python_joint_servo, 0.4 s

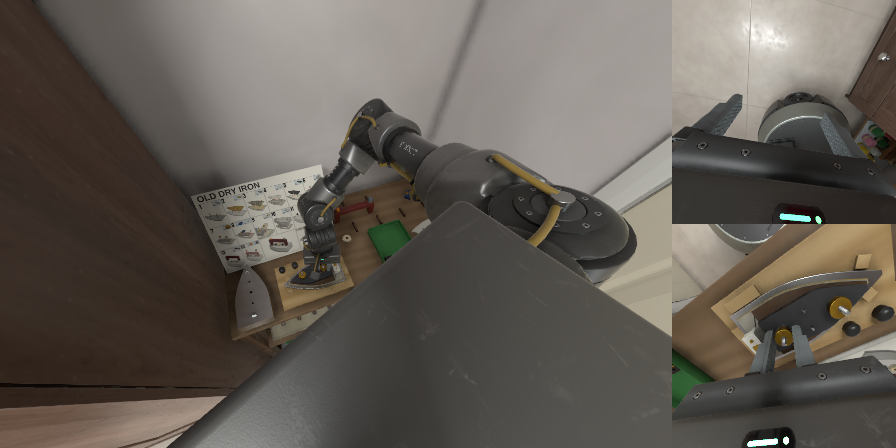R joints 75 27 -130 103 -46 -22 -161, 396 -233 862, 0 0 -100, 61 79 0, 24. L joints 0 4 129 38 3 -41 118, -57 452 570, 0 0 -100, 93 -36 0, 110. Torso joints 923. Base. Head -40 55. Camera 106 -46 1608, 44 -37 -82, -64 -77 0
right.servo_j([1.317, 0.476, -2.266, 1.803, -0.808, -0.393, -2.808])
right.gripper.move(0.024)
left.servo_j([-0.001, 0.061, 2.247, 0.668, 0.048, -0.718, 2.062])
left.gripper.move(0.110)
torso.move(0.923)
base.move(0.000, 0.000, 0.000)
head.move(-0.697, 0.959)

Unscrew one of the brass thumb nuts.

right.servo_j([1.266, 0.513, -2.168, 1.799, -0.881, -0.419, -2.304])
right.gripper.move(0.039)
left.servo_j([-0.001, 0.061, 2.248, 0.668, 0.046, -0.718, 2.062])
